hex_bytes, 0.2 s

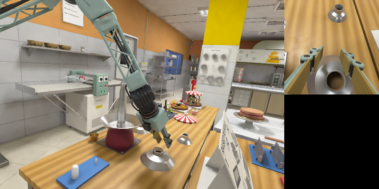R 151 400 761, 41 80 43, 72 0 -69, 54. Camera 1344, 2 20 98, 100 -9 0

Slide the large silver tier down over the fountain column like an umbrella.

794839745800800800884
